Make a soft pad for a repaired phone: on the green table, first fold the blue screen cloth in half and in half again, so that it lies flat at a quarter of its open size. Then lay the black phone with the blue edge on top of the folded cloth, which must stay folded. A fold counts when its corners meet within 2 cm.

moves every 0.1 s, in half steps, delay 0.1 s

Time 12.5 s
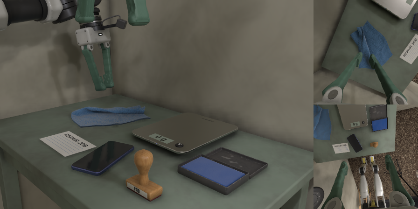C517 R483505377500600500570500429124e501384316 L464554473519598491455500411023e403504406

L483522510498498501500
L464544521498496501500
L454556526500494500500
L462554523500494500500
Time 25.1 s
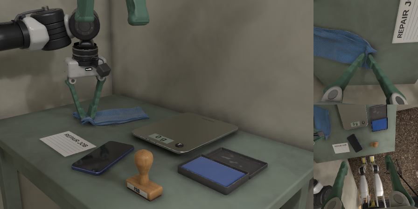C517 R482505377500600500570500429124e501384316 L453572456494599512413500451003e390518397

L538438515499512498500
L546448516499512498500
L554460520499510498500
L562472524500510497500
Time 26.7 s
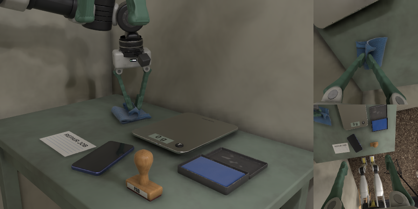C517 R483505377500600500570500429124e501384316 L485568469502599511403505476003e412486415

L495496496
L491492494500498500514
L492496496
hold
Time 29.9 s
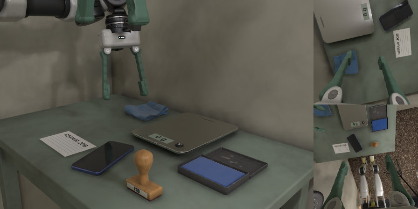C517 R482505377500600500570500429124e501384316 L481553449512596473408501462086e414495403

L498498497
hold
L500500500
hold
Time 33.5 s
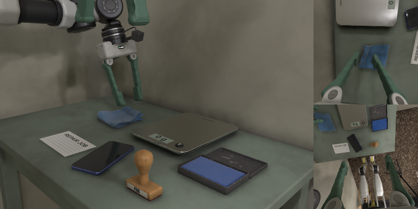C517 R483505377500600500570500429124e501384316 L483561462523596487422510439041e408498408

hold
hold
L491508484508500511481
L484516467518498521465
L484518457523498525500
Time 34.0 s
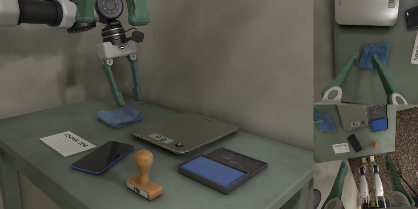C517 R483505377500600500570500429124e501384316 L482562461520597489421509439041e408499406

L485518459520500525463
L484524472512500516500
L485532486
L491534494500500500512
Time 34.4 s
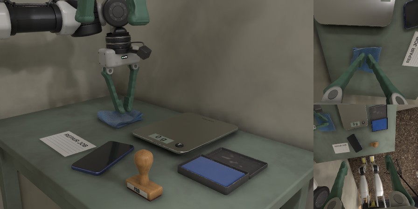C517 R483505377500600500570500429124e501384316 L478567453504600503421505439000e404507400

L497530500500500500530
L506514505
L514500509500500500540
L515502511500500500540
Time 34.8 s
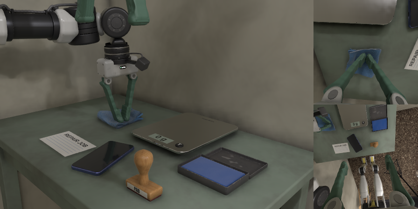C517 R482505377500600500570500429124e501384316 L479571453504600504421505439013e404505402

L514504512500500500536
L514506512
L514506509500500500510
L510500507
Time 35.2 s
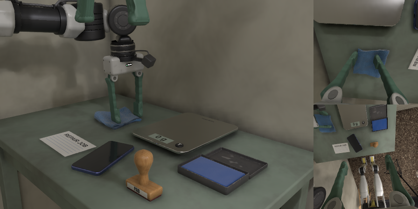C517 R482505377500600500570500429124e501384316 L482571455503600503421505439055e407501405

L505492504499500498503
L500472497498500497500
L497454492494502495513
L490454483484502492500
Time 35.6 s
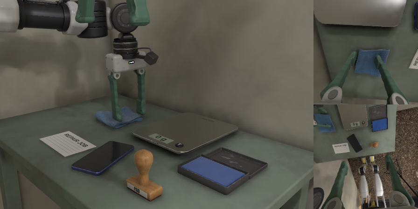C517 R483505377500600500570500429124e501384316 L483567456505600502421505439063e408501404

L486464478477500489500
L491482484481500491500e508510477
Le502508486
hold
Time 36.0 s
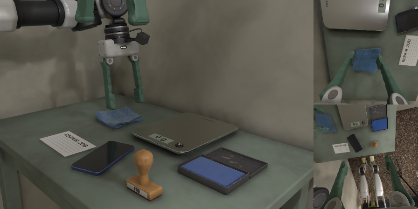C517 R483505377500600500570500429124e501384316 L481560452512599489421502439073e409503400

hold
Le498506494
hold
L499500498500500500513
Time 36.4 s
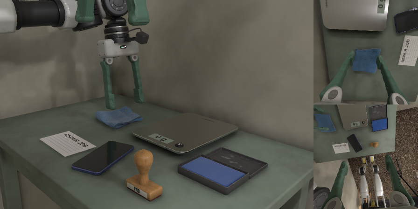C517 R482505377500600500570500429124e501384316 L481560452511599489421502439073e409504399

L495490494493500497500
L488480484481500491500
L500500500500500500500
hold
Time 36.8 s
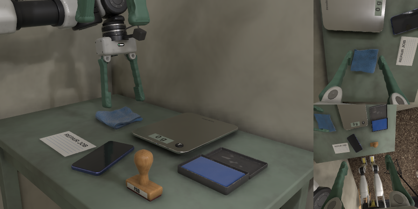C517 R483505377500600500570500429124e501384316 L479558451514597483421501439086e410504398

hold
hold
hold
R502500496 L499500498500496500500
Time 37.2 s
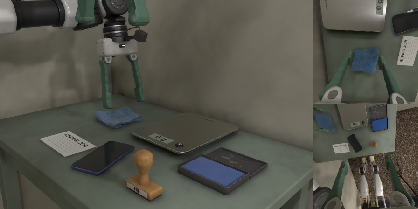C517 R483505377500600500570500429124e501384316 L480560452512598487421501439086e409504398

R513500481 L493496497504474505500
R527500463 L488494497505450511500
R533500454e541498461 L485494493505440514500
R534500451e549506459 L485492493505438514500
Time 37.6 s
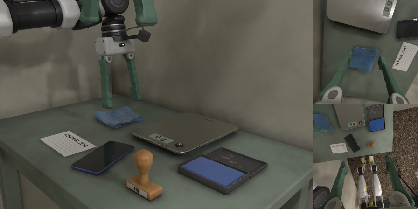C517 R487505371500600500570500429124e506383310 L478558451509599493443499418086e407507397

R532500452e545506460 L483492493507438513500
R533500454e541506458 L483490490505438511500
R533502454 L485496476505438506500
R533500454e521490460 L493494460506438501500
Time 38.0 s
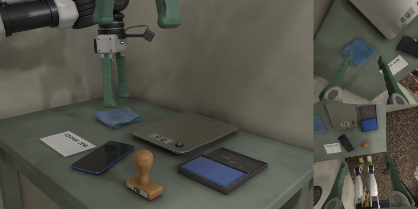C517 R494505360500600500570500429124e516385301 L475557448503600500487501401086e403511396

R533498454e502470462 L500494446505440494500
R530498456e489464468 L503498436506440488500
R519498471e489474481 L504500430507440485500
L504498430507438485500
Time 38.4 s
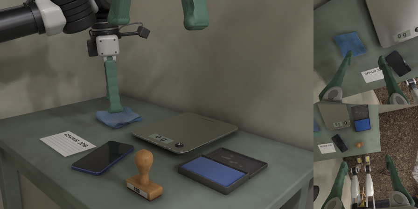C517 R500505352500600500570500429124e515380295 L475556437508599507527505404086e397516392

L503498433507438485500
L505498435507440485500
L503496436507440485500
L499496434507440485500
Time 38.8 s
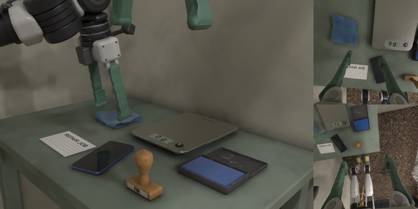C517 R500505352500600500570500429124e515379294 L476555420514597520571504430086e387521393

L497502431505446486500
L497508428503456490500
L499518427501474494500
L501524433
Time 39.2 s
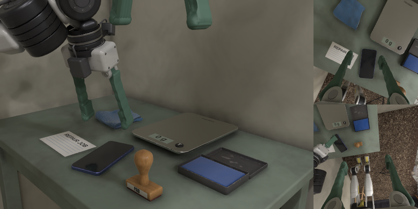C517 R500505352500600500570500429124e515379294 L475557405514595529590500456086e386519399

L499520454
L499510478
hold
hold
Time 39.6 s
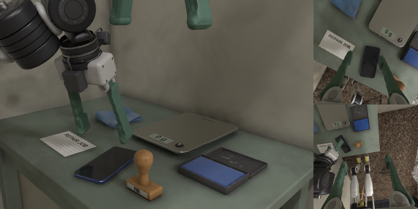C517 R500505352500600500570500429124e515379294 L475560398514595528590500457086e386520397

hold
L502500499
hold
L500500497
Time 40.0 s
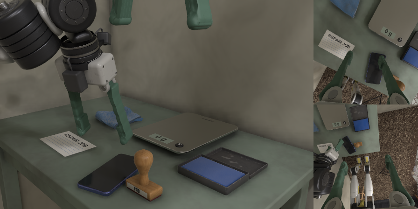C517 R500505352500600500570500429124e515379294 L475560398514595528590500456086e386520396

L509500481500502500500e516494498
L521502460500504500500
L524502451
L520504453498502501500
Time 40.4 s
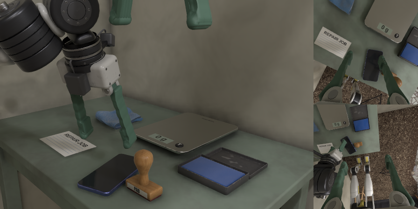C517 R500505352500600500570500429124e515379294 L479560391514595528589500455086e390519394

L515502469498502501500
L507502485500502500500
L502500496
hold
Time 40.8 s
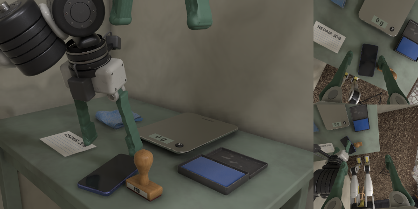C517 R500505352500600500570500429124e515379294 L481561387514595527589500454086e392519392

hold
L507500485
L513498471
L511498475
L505500486
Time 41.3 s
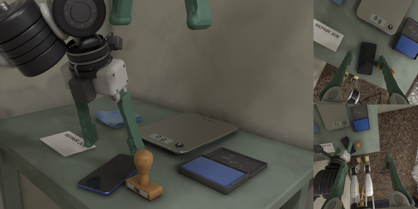C517 R500505352500600500570500429124e515379294 L482561384514595527589500454086e394519391

hold
hold
hold
hold
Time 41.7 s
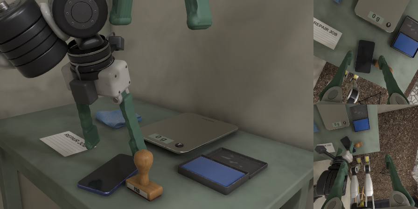C517 R500505352500600500570500429124e515379294 L483561382514595527589500454086e395518390

R520502480e474470492 L507508517500500500494
R537502463e452448488 L514520532
R528498470e465462489 L510532525
Re488486497 L503542508
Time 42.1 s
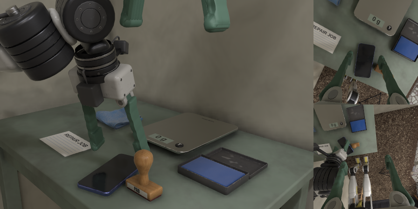C517 R505505347500600500570500429124e508372293 L484564387514595527589500454080e395520388

L502542499
L502532499
L500518500
hold
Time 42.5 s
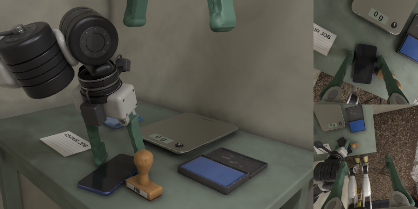C517 R506505346500600500570500429124e508371293 L485571386514595527589500454080e393522384

L498504501500500500490
L498504501500500500490
L498504501500500500490
L500504500500500500460
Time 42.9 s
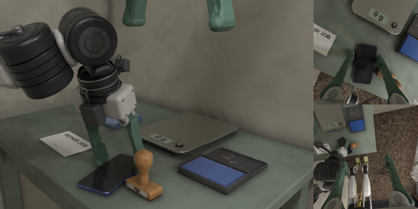C517 R506505346500600500570500429124e508371293 L485571386514595527589500454071e393522384

L498504501500500500490
L498504501500500500460
L498504501500500500490
L498504501500500500490
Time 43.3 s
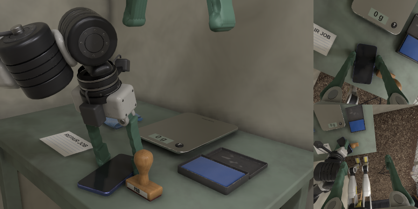C517 R506505346500600500570500429124e508372293 L485571386514595527589500453066e393522384

L498504501500500500490
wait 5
L499488506
L499468513
L501450529
L497446544
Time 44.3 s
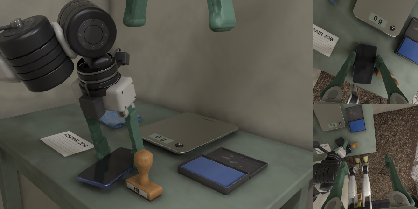C517 R506505347500600500570500429124e508371293 L484567388515595527588500453066e393521386

L497460564498508501500
L498478578500516500500
L498492586500520500500
L499494590503522500500
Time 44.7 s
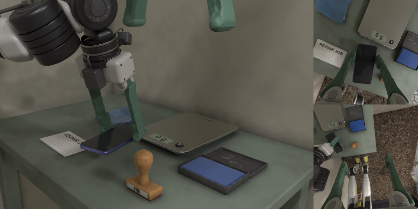C517 R506505346500600500570500429124e508371293 L484560403517595525585499447066e391520390

L498496593503522500500
L497496594502522499500
L497498591500522500500
L497498591502520499500
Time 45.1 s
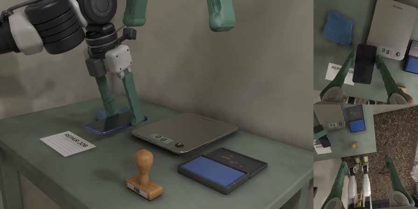C517 R506505346500600500570500429124e508371293 L483559423520595522574499433066e389522388

L497496588502520499500
L499496580502520499500
L500496552503512500500
L501498522503504500500
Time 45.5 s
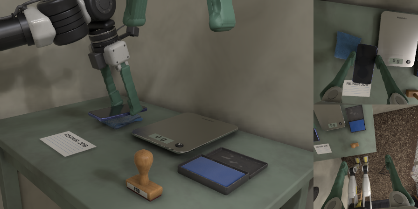C517 R506505347500600500570500429124e508371293 L482559441524595519564499423066e393521387

L500498507
hold
hold
hold
L500498534
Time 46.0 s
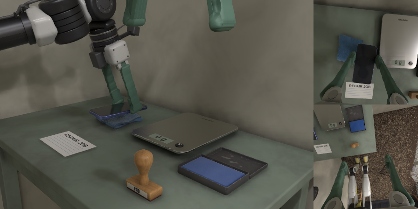C517 R506505347500600500570500429124e508371293 L483559443524595520563500423066e394520388

L499498567
L499504577497502500500
L498512566
L499524546
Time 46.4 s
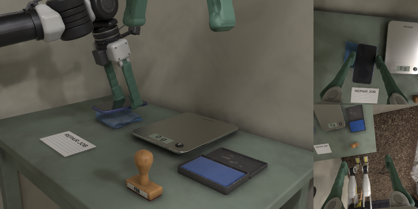C517 R506505347500600500570500429124e508371293 L482560456524595518563499422066e399515392

L499534526503500500500
L500534510
L500526503
L500522500
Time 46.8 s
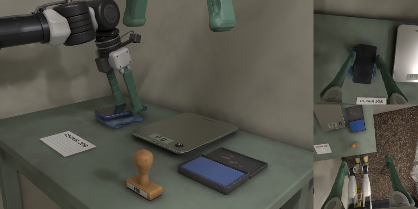C517 R506505346500600500570500429124e508371293 L482565461524595519563500422066e400515392

L500522500
L500512500
hold
hold
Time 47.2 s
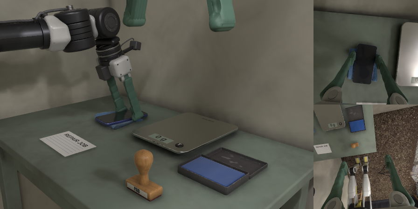C517 R506505346500600500570500429124e508371293 L482570461524595519563500422066e400515391

hold
L500502500500500500513
hold
hold
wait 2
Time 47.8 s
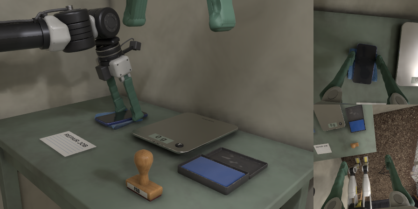C517 R506505346500600500570500429124e508371293 L482570461524595519563500422079e400515391

hold
L500496500500500500503
L499480498
L499460496500500500506
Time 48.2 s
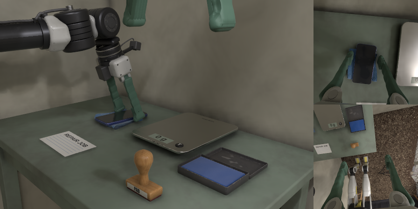C517 R506505346500600500570500429124e508372293 L482569461524595519563500422082e400515391

L502446486
L504438472500500500506
L505434459
L504432455500500500505
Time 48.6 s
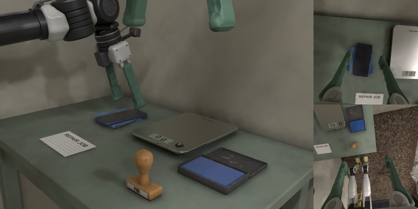C517 R506505346500600500570500429124e508371293 L483559458524595519563500422094e399515392

L505434456
L505440462
L504460475
L502482489
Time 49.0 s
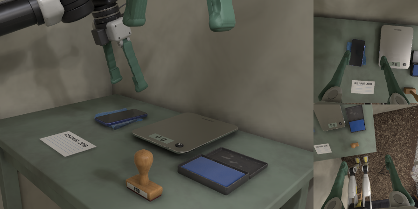C517 R506505346500600500570500429124e508372293 L484545448524595520563500422099e397515394

L500496497
L500498500
hold
hold
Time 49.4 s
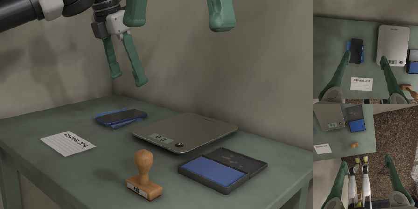C517 R506505346500600500570500429124e508371293 L484542447524595519563500422099e398515394

hold
hold
hold
hold
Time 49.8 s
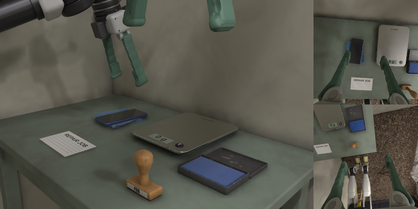C517 R506505346500600500570500429124e508371293 L484542447524595519563500422099e398515394

hold
hold
hold
hold
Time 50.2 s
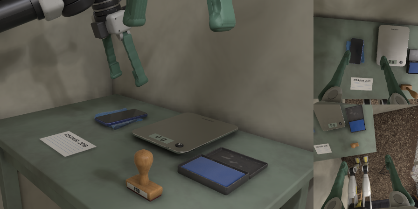C517 R506505346500600500570500429124e508371293 L484542447524595519563500422099e398515394

done
